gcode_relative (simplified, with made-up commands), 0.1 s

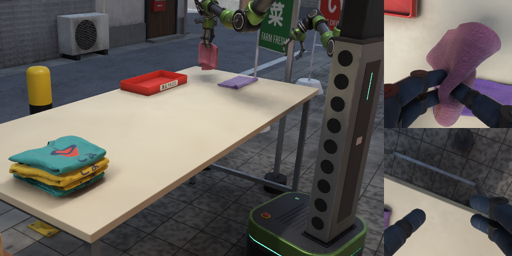R 457 -380 148, 15 4 -99, -76 -63 -14, 47, tips 0 -33 146, 12 31 147, -12 31 147. L 701 45 205, 1 0 -100, 28 -96 0, 2, tips 0 10 143, 12 -9 145, -12 -9 145. Base. Camera -939 1707 603, 68 -65 -35, -68 -73 4

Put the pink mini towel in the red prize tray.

T1 G91 G1 X1.6 Y0.2 Z-0.7
T2 G91 G1 X1.7 Y0.2 Z-1.2 A-0.1 B0.2 C0.0 S0.0
M100 (base) 21.4 6.0 -0.2
